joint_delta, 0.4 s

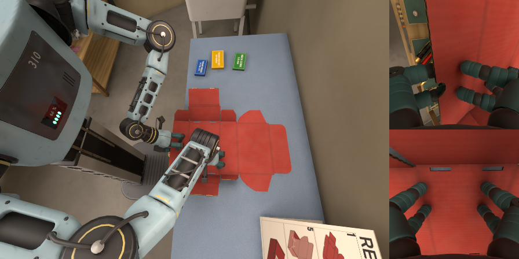R joints 85 17 -119 84 89 -60 -112, 453 -63 15, -2 0 -100, -100 -1 2, 70, tips 19 -43 129, 19 43 129, -19 43 130, -19 -43 129. L joints 60 13 -118 111 16 -88 -62, 339 2 -8, 58 0 -82, 82 0 58, 6, tips 19 15 106, 19 -7 108, -19 -8 108, -19 11 102. Torso joints 791. Base. Camera 495 -213 682, -13 38 -91, 99 6 -12

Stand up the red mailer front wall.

R488493502477513497479502t500497500i500500500m500500500r500497500 L545550609503739566364494t500493495i500513485m500513485r500494501 T499 B500500500
